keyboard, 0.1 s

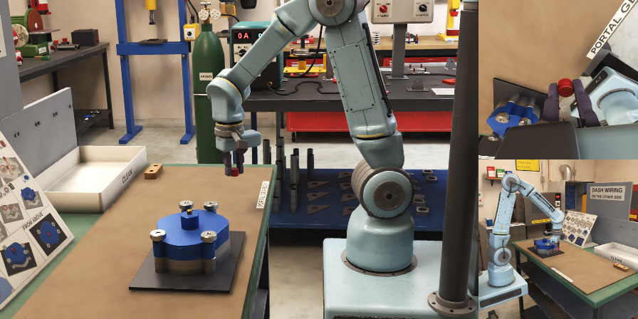R -35 442 1332, -1 100 1, 86 0 51, 21. Base. Camera 563, -1 30 95, 100 3 0

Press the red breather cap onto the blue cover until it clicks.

> a6 r4 s20 q4 x20
